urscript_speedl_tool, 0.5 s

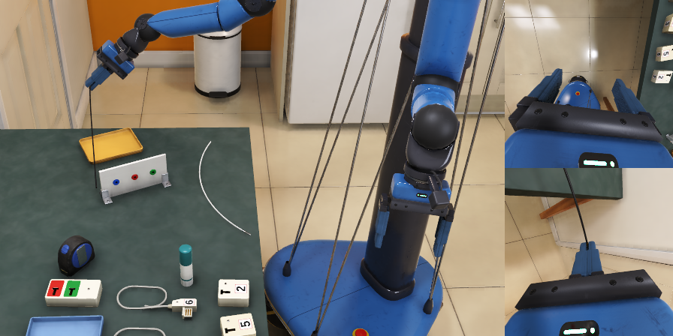R -420 919 1581, -72 65 -24, -67 -75 -4, 3. L 300 809 853, -8 97 -23, -99 -4 15, 94. Base. Camera 993, 2 60 80, 100 -3 0

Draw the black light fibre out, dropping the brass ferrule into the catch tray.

speedl(in_tool([0.141, -0.051, -0.035, -0.05, -0.41, 0.42]), a=5) # right
rq_move(255) # right
speedl(in_tool([0.000, 0.000, 0.000, 0.00, 0.00, 0.00]), a=5) # left
rq_move(0) # left
set_base([0.000, 0.000, 0.000])
